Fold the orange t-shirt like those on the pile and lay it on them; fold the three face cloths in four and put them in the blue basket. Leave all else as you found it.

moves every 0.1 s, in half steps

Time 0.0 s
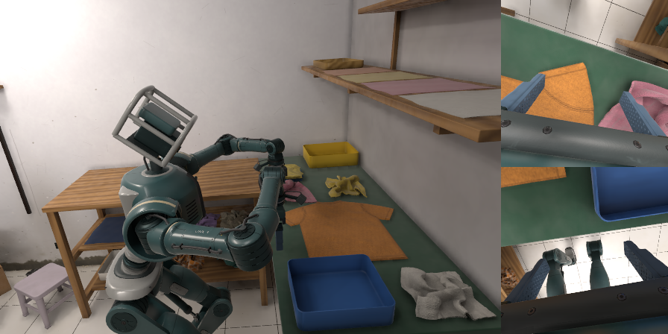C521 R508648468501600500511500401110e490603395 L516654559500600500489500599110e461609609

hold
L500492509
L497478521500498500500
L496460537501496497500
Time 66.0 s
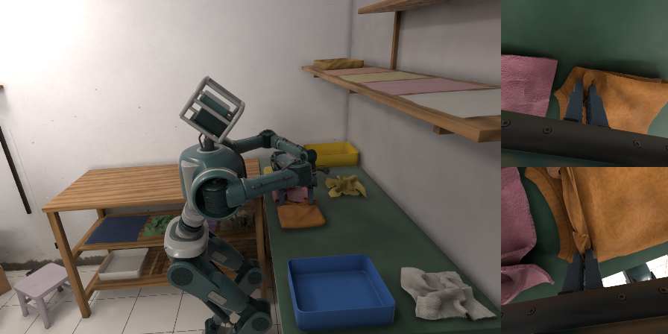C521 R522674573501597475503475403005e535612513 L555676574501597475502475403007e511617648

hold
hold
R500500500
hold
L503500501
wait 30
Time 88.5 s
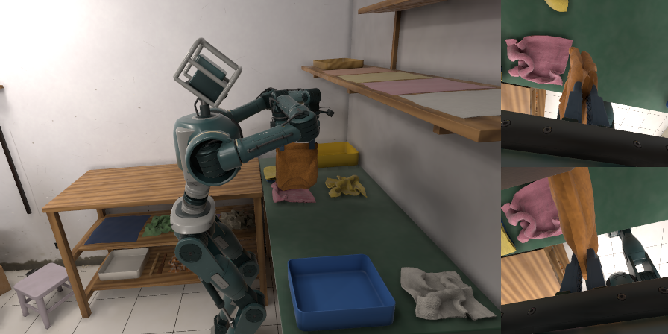C521 R523606570500600500503500400008e536564496 L555607571499600501502501400008e517563633

hold
hold
hold
B501500504
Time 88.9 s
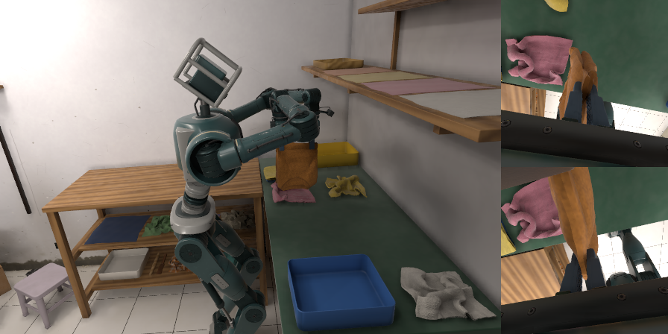C521 R523606570500600500503500400008e536564496 L555607571499600501502501400008e517563633

B502501513
B504502525
B506503536
B507503546
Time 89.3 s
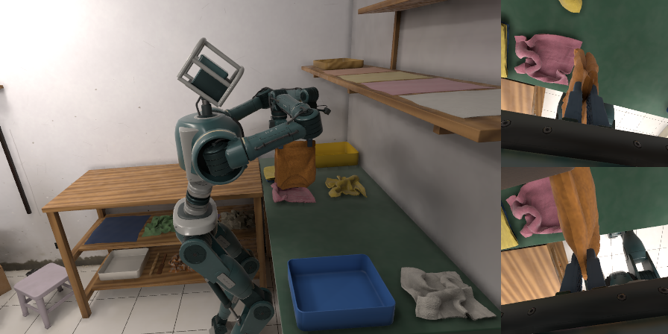C521 R522606576500600500510500400008e541564503 L554607579499600501509501400008e512563639

B508503555
B510504563
B511505570
B512506574
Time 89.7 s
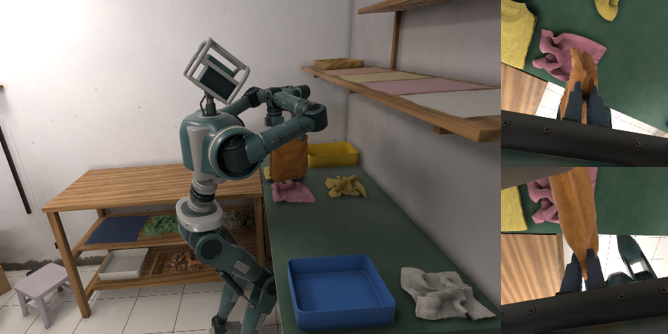C521 R517606595500600500531500405008e550564524 L548607605499600500530501405008e496563652

B512506577
B512505577
B511505576
B511505573
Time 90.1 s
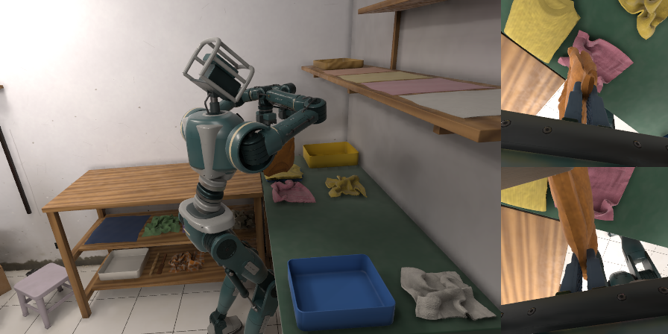C521 R509606611500600500549500413008e555564553 L537607627499600500549501413008e474563665

B511505569
B510504562
B508504554
B507503545
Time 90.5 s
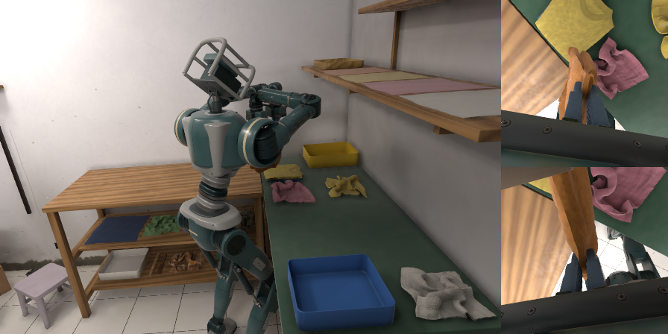C521 R497606626500600500567500425008e555564576 L521607647499600500566501425008e453563671

B505502535
B504501524
B502501512
hold
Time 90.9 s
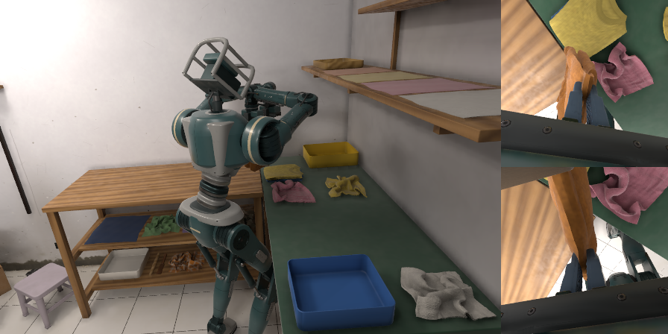C521 R493606630500600500571500430008e554564586 L516607653499600500570501429008e445563672

hold
hold
hold
hold
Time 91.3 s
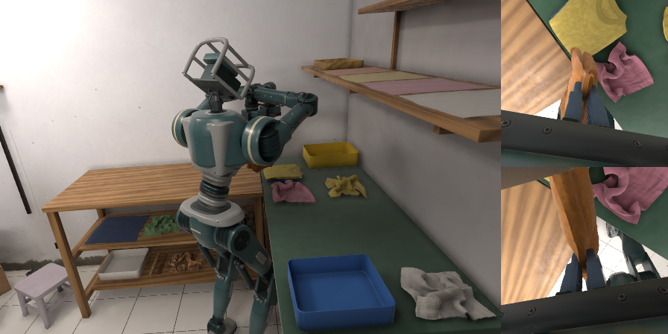C521 R493606630500600500571500429008e554564586 L516607653499600500570501429008e445563672

hold
hold
hold
hold
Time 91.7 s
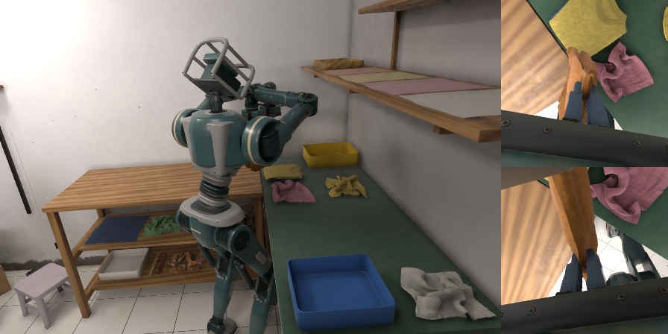C521 R493606630500600500571500429008e554564586 L516607653499600500570501429008e445563672

hold
hold
hold
hold
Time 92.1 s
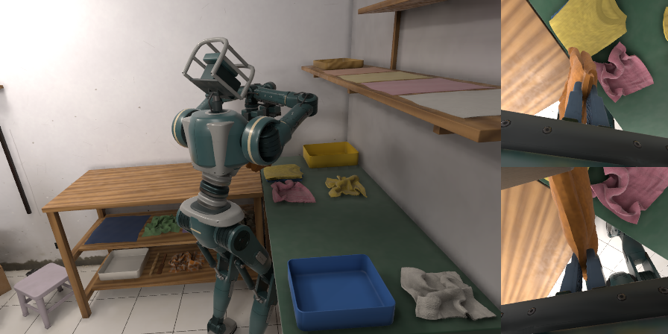C521 R493606630500600500571500429008e554564586 L516607653499600500570501429008e445563672

hold
hold
hold
hold
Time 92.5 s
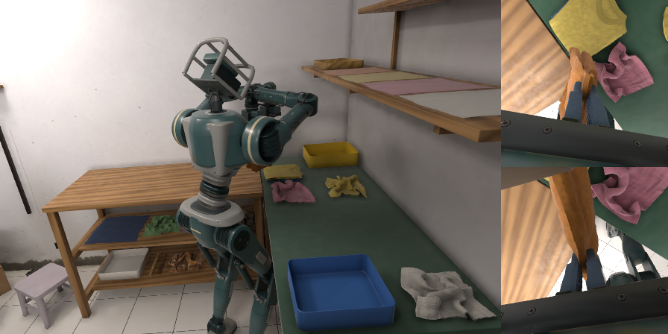C521 R493606630500600500571500429008e554564586 L516607653499600500570501429008e445563672

hold
hold
hold
hold
hold
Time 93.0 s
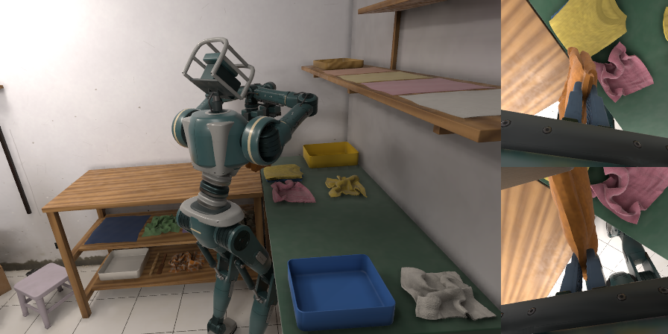C521 R493606630500600500571500430008e554564586 L516607653499600500570501429008e445563672

R511500504499496498500 L505500506499494498500
R521502508496490497500 L514502515497488495500
R535504512495486494500 L523502525495484494500
R543504515495482494500e504490494 L528502531495482494500
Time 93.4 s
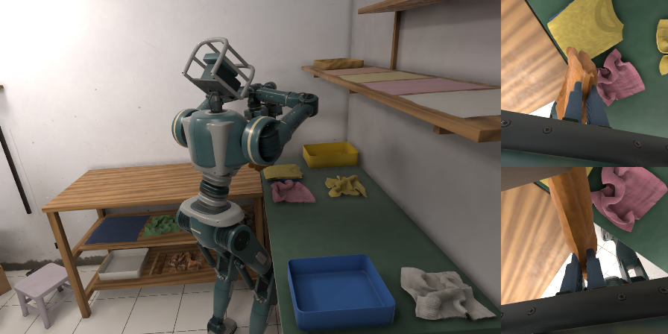C521 R499607632503600497576496435008e554564585 L519608656503600497576496436008e445564672

R546504518495480494500e504478489 L529502533494480492500
R547502520495478494500e501484493 L528504531494480492500
R547502520496478491500e501494497 L528504531497480493500
R549504519496480491500e500490496 L530504530497480493500
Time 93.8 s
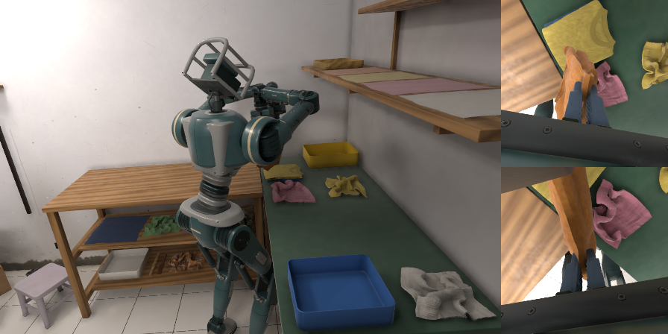C521 R508607636508600495584490447008e555561584 L525608663508600495584490446008e447566672

R549504519496480491500e499482494 L530504530496478491500
R547502520497480493500e498486496 L528504531496478491500
R547502520497480493500 L528502531496480491500
R550504521496480491500 L527504529496480491500
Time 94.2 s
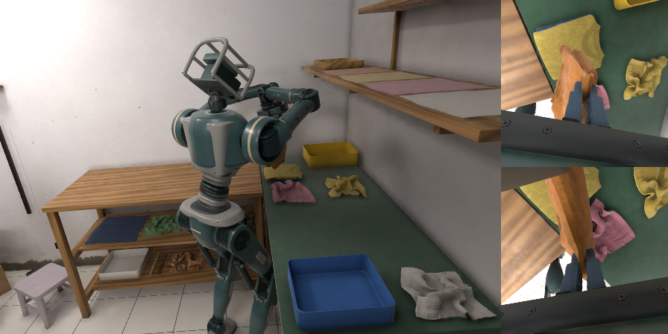C521 R520608640516599493591483462008e555559583 L532609670516598493591482462008e449567672

R550504521496480491500 L529502528498480492500
R546504522498478492500 L527502529498480492500
R548504521498478492500 L528504526497480490500
R550504521497480490500 L526504527497480490500
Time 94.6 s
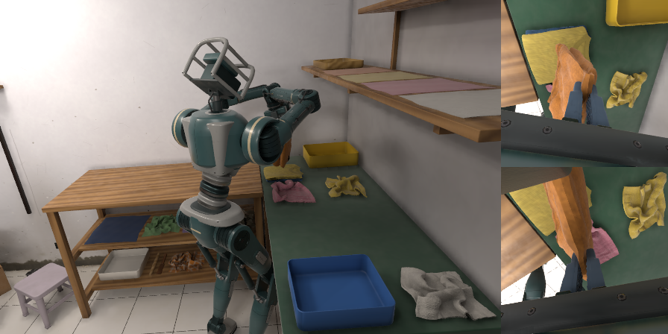C521 R530609645523597494594476477008e555560583 L538610676523597494594476477008e452569671

R549504523499480489500 L527504529498480492500
R549504523500480491500 L526504527498478492500e513498494
R549504523498480492500 L528502526499478489500
R549504523499480489500 L528502526499480489500
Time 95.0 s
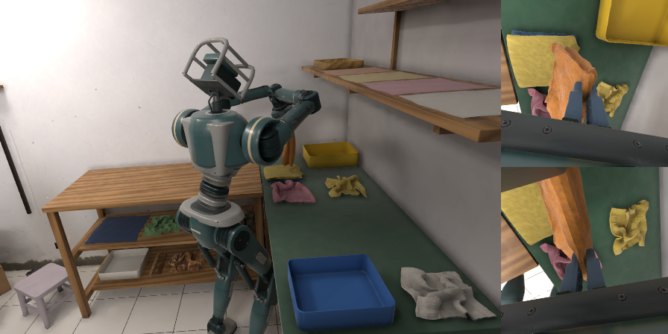C521 R541610650530595497595470492008e555561583 L544611682531595497595469492008e454570670

R548506521499480489500 L528508522500482491500
R549510519500484491500 L531512518500484491500
R548520513501488493500 L535520512500488491500
R546528504501490493500 L537526504501490493500
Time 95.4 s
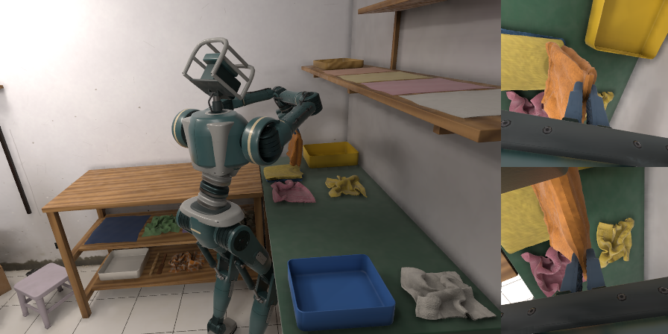C521 R552613654536593501593464502008e557562583 L551614686537593501593463502008e458572668

R538526502499492494500 L531524501500492496500
R529518500500496496500 L522518500500496496500
R513508500 L512510501
hold
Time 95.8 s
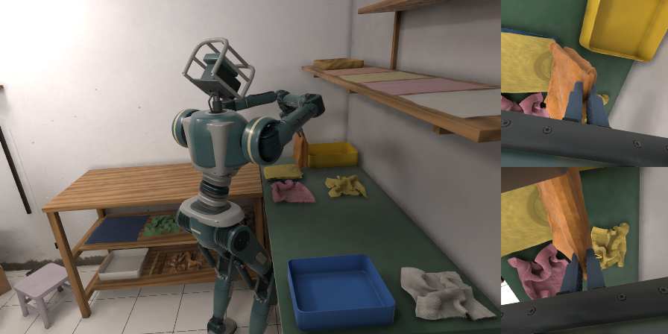C521 R557617654539592502592461505008e559564581 L555618686539592502592461504008e462575666

L500498500
hold
hold
hold
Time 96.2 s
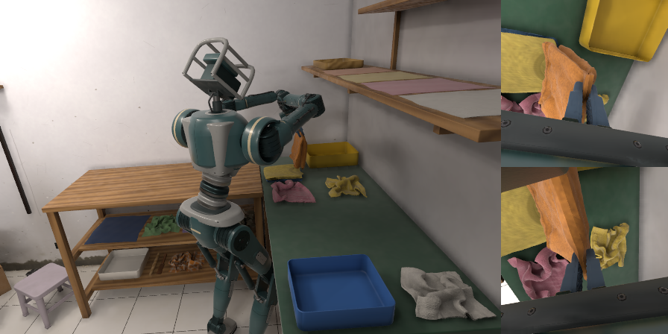C521 R557616654539592502592461505008e559564581 L555618686539592502592461504008e462575666

hold
hold
hold
hold
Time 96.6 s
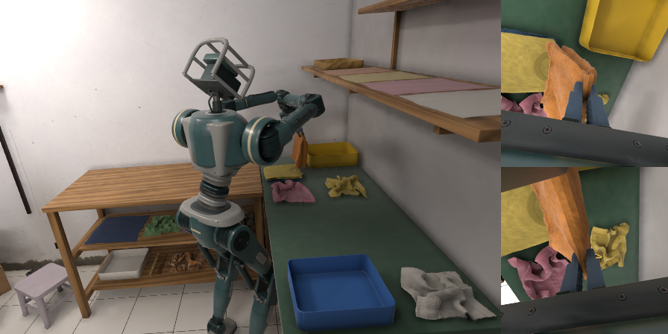C521 R557616654539592502592461504008e559564581 L555618686539592502592461504008e462575666

hold
hold
hold
hold
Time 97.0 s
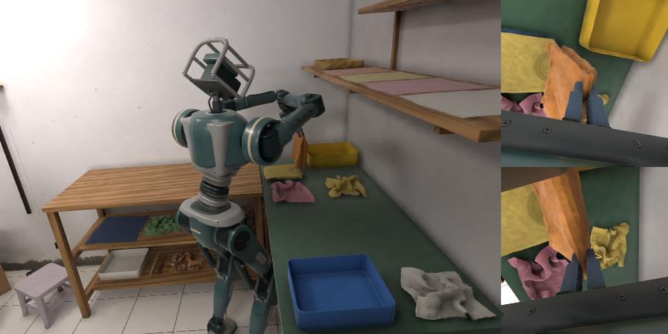C521 R557616654539592502592461504008e559564581 L555618686539592502592461504008e462575667

hold
hold
R505506502499498498500 L505504502499498498500
R512512503 L512512501
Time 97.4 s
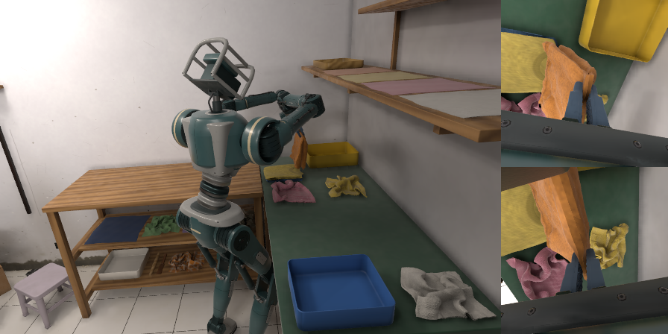C521 R557617654539592502592461505008e559564581 L556618686539592502592461505008e462575666

R520520504501498497500 L517520503501498497500
R524526504500500496500 L522524505500498496500
R524528504500500496500 L524526504
R522526505501498497500 L524526504500498496500
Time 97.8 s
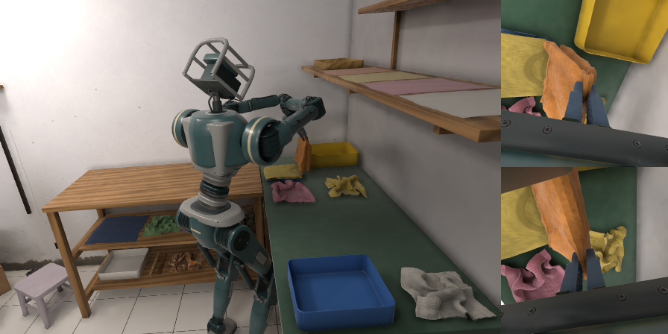C521 R562623655542591502591458505008e560567581 L560623687541591502591459506008e466578664

R524526504501498497500 L524526504
R523526502500498496500 L520526506501498497500
R511524504 L511524504501500497500
R494524501 L494524501501500497500
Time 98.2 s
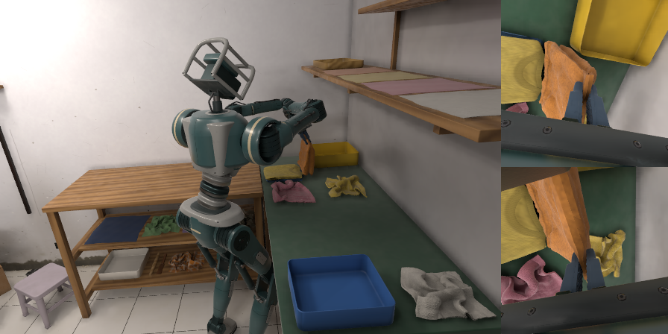C521 R566628656543590503590457506008e561570581 L564629688543590503590457506008e469582662

R480524501 L482524500e475506521
R475522499 L474522501e467504524
R471518499 L471518499e461504525
R468514498 L467514496e461502525
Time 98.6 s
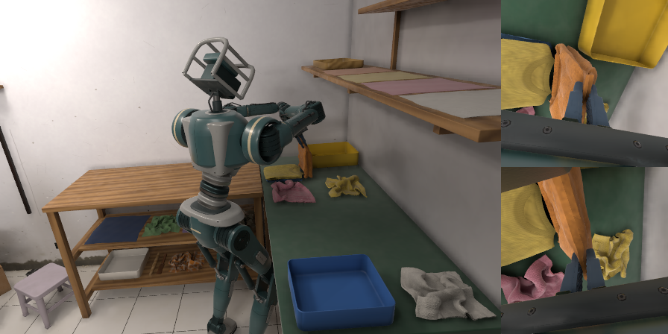C521 R560633656543590503590457506008e560572583 L558634687544590503590456506008e462583667

R465510497 L465510497
R463508498 L466508498
R463508498 L466508498
R465508497 L464508499
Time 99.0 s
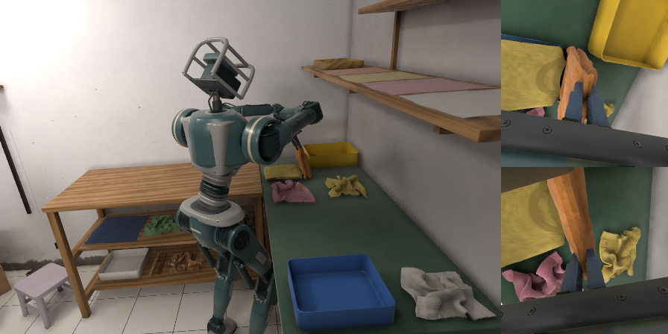C521 R552635655543590503590456506008e558572585 L550636687544590503590456506008e454583671

R465508497 L463508498
R466508498 L465510497
R466512498499500498500 L468512498499500498500
R468516498 L468514498
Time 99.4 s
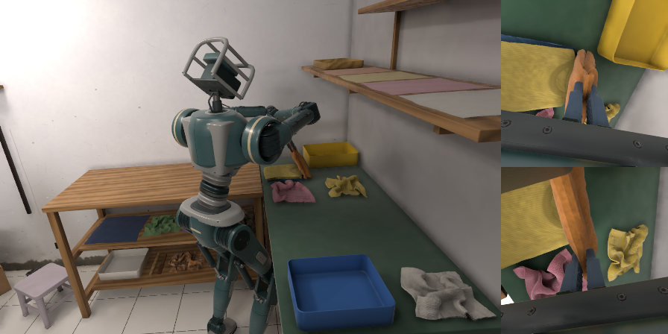C521 R545637654544590503590456506008e555573587 L543638686544590503589456506008e446584675

R468518498 L468516498
R471518499501500497500 L471518499499500498500
R475514499 L478516500
R484510499 L482512500
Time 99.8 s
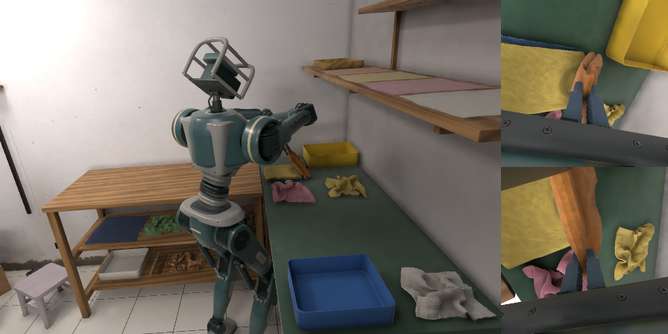C521 R539640654545589503589455506008e552575589 L537641686545589503589455506008e439586677

R493506499
R497502499
L500500500
hold
R500500500
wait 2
R496504500499500498500 L496504500501500497500
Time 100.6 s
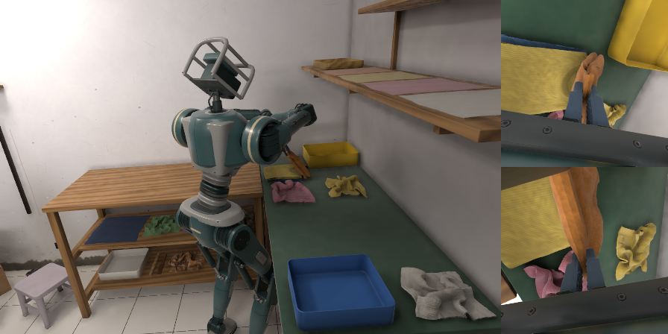C521 R539641654545589503589455506008e552575590 L536642686545589503589455506008e438586677

R488508499500500496500 L490508498502500495500
R481514498501500493500 L482514500501500493500e471502505
R479518497501500493500 L478518500501500493500
R475520499501498493500 L475522499500500491500
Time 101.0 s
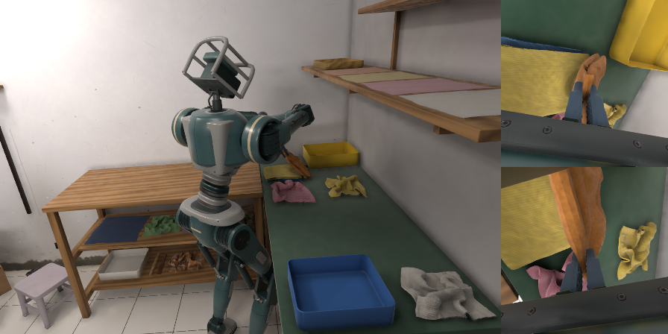C521 R535644654549587503587451506008e549576592 L533645686549587504587451506008e432587678

R475522499500498491500 L474524497500500491500
R472522498500500491500 L474522497500498491500
R474522497501500493500 L475522499499498494500
R474522497501500493500 L475522499499500494500
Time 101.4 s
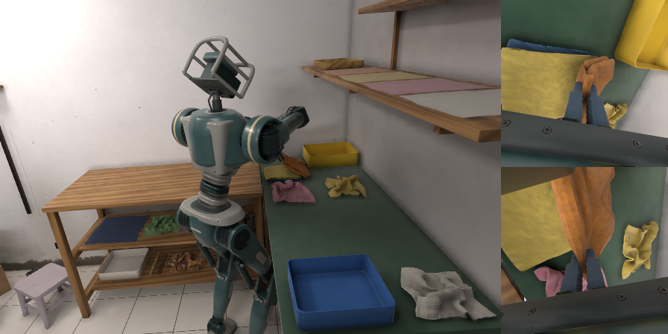C521 R529649653554584504584446506008e544579595 L527650685554584504584446506008e424590678

R477522498499500494500 L477524498501500493500
R477524498499500494500 L477524498501500493500
R477526498501500493500 L477524498500500491500
R477526498501500493500 L477526498500500491500
